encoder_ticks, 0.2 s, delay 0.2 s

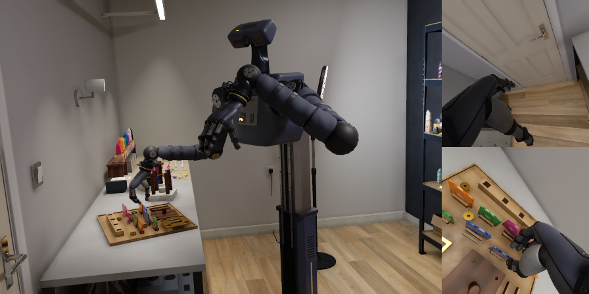R joints -12 36 19 100 37 -72 -3, 399 -486 97, -22 -1 -98, 97 -12 -21, 21, tips 15 30 124, 21 65 125, 4 67 125, -13 66 121, -28 68 109. L joints 40 64 -13 129 64 -100 40, 457 320 435, 0 0 -100, -100 0 0, 96, tips 15 12 123, 21 -106 124, 4 -106 125, -13 -107 122, -28 -104 102. Torso joints 910. Base. Camera 1071 1307 625, -52 -84 -16, -84 54 -6
1910,2461,2260,3180,2474,1230,2013,21,15,30,124,21,65,125,4,67,125,-13,66,121,-28,68,109,2507,2770,1904,3512,2774,910,2505,96,15,12,123,21,-106,124,4,-106,125,-13,-107,122,-28,-104,102,910,0,0,2048

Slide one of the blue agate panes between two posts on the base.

1909,2457,2258,3178,2471,1237,2013,22,15,28,124,21,65,125,4,65,125,-13,65,122,-27,68,109,2507,2770,1903,3512,2774,911,2505,96,15,12,123,21,-106,124,4,-106,125,-13,-107,122,-28,-104,102,910,0,0,2048
